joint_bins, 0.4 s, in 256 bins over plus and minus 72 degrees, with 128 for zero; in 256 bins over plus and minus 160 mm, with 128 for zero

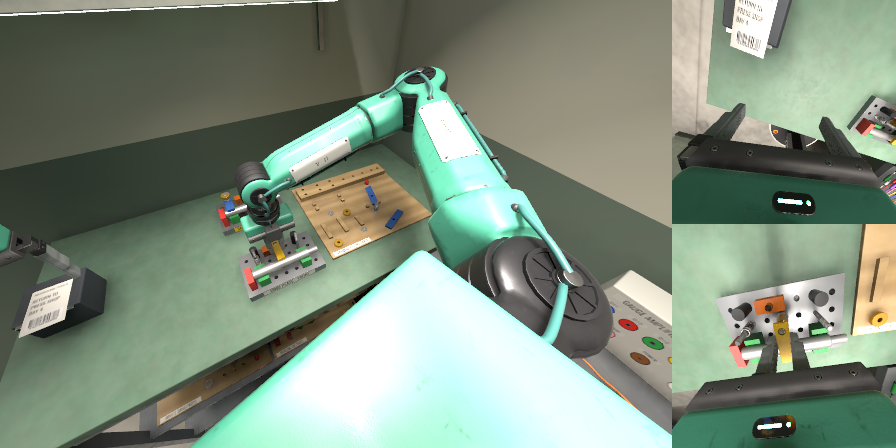R joints 101 40 -111 119 -90 73 -92, 488 -154 955, 0 0 -100, -20 -98 0, 19. L joints 98 49 -87 105 -83 97 -123, 566 238 1093, 0 0 -100, 0 -100 0, 110. Torso joints 656. Base. Head -40 48. Camera 116 -50 1444, 51 -43 -75, -64 -77 0

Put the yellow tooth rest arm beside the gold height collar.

126 128 127 128 125 127 128 0 128 128 128 128 128 128 128 255 128 128 128 128 128 128
